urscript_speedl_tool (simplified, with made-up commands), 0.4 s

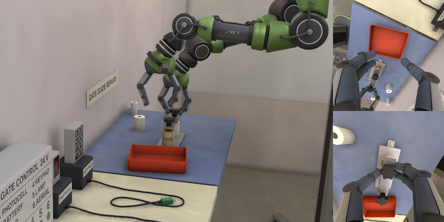R 53 531 1877, 1 100 0, 100 -1 8, 26, tips 0 -25 145, 12 20 147, -12 18 146. L -5 427 1602, 0 100 0, -100 0 -9, 55, tips 0 36 145, 12 -35 147, -12 -35 147. Base. Camera 633, 1 27 96, 100 -4 0

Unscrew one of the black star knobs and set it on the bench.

right: speedl(in_tool([0.000, 0.002, 0.001, -0.02, 0.01, 0.83]), a=5)
right: rq_move(170)
right: set_thumb([0.000, -0.029, 0.003])
right: set_index([0.000, 0.030, 0.003])
right: set_middle([0.000, 0.033, 0.003])
left: speedl(in_tool([-0.001, 0.000, 0.000, 0.00, 0.00, 0.00]), a=5)
left: rq_move(143)
left: set_thumb([0.000, 0.000, 0.000])
left: set_index([0.000, 0.000, 0.000])
left: set_middle([0.000, 0.000, 0.000])
set_base([0.000, 0.000, 0.000])
